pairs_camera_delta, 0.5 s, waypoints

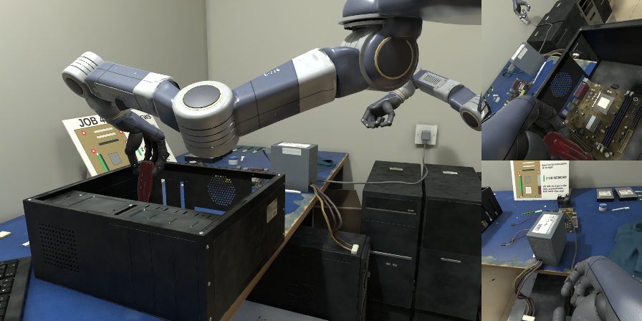R 465 -108 1293, -19 89 -41, -85 6 53, 7, tips 17 31 106, 18 63 108, 6 44 74, -10 40 66, -21 39 59. L -207 24 843, -5 96 27, -77 13 -62, 18, tips -2 -32 121, 21 -60 123, 5 -71 126, -13 -65 122, -28 -65 109. Base. Camera 411, -2 -97 -24

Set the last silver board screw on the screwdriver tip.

R: position x=-2 y=+0 z=+45 rotation rx=+16.9 ry=+0.0 rz=-6.5 index index_x=-1 index_y=+1 index_z=+0 middle middle_x=+0 middle_y=+0 middle_z=+0 ring ring_x=+0 ring_y=+0 ring_z=+0 little little_x=+0 little_y=+0 little_z=+0 | L: position x=+0 y=-48 z=-10 rotation rx=-0.5 ry=-36.5 rz=-8.6 grip=-12 thumb thumb_x=+20 thumb_y=-33 thumb_z=-13 index index_x=-1 index_y=+10 index_z=-4 middle middle_x=-1 middle_y=+19 middle_z=-8 ring ring_x=+1 ring_y=+9 ring_z=-3 little little_x=+0 little_y=-1 little_z=+0 | base forward=+0 left=+0 turn_left=+0.0
